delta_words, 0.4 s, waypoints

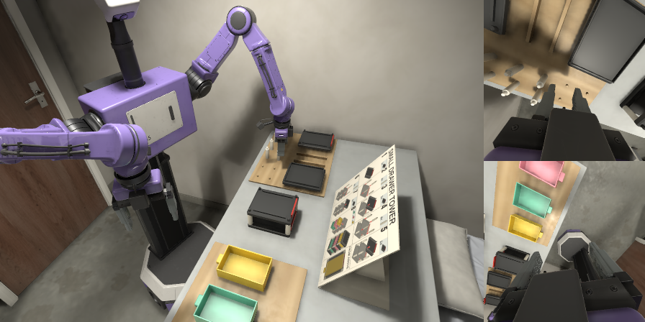R -244 494 432, 0 100 0, -97 0 -24, 94. L 121 717 975, 0 100 0, -14 0 -99, 36. Base. Camera 821, -4 62 79, 100 7 0

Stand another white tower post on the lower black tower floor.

R right 0 L left 4 down 6 away 57 cw 13 B500500500
